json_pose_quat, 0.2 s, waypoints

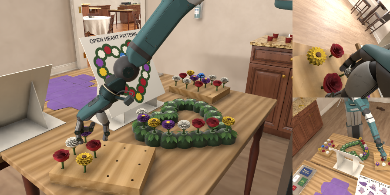R 719 235 104, 0 0 -100, 95 32 0, 37, tips 15 11 125, 15 82 126, 6 43 74. Camera 491 875 506, 9 -92 -38, -100 -9 -1
{"arm": {"position": [0.719, 0.235, 0.104], "rotation": [0.000, 0.585, 0.811, 0.001], "gripper": 0.037, "thumb": [0.015, 0.011, 0.125], "index": [0.015, 0.082, 0.126], "middle": [0.006, 0.043, 0.074]}}

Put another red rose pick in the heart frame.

{"arm": {"position": [0.719, 0.235, 0.091], "rotation": [0.001, 0.585, 0.811, 0.002], "gripper": 0.032, "thumb": [0.015, 0.014, 0.125], "index": [0.015, 0.078, 0.126], "middle": [0.006, 0.044, 0.073]}}
